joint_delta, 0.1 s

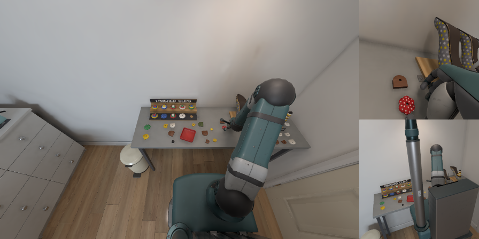R joints 24 44 121 -24 23, 549 -188 32, 17 18 -97, 75 -67 0, 38, tips 15 11 114, 15 83 115, 6 43 74. Torso joints 657. Base. Camera 15 174 802, 61 1 -79, 1 -100 0

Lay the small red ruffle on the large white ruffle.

R496507489513463493t501505493i501495492m500501500 B500500500
